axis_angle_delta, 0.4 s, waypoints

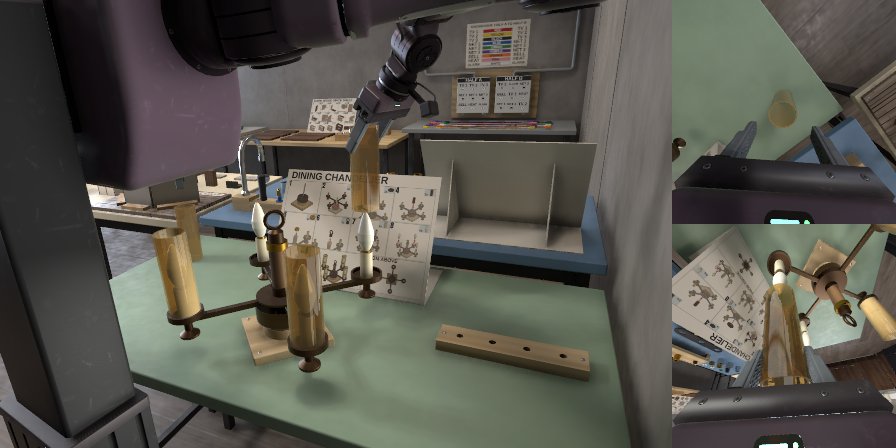R 454 -114 1162, 9 57 -82, -98 18 1, 57. L 486 512 1020, 0 0 -100, 63 78 0, 77. Base. Camera -311 -561 1308, 78 53 -33, 55 -83 -5

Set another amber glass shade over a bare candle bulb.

right position: -0.2 -0.1 -9.3; rotation: 0.88 0.47 0.00 0.5; gripper: 5.1
left position: 0.0 0.0 0.0
base: 0.0 0.0 0.0
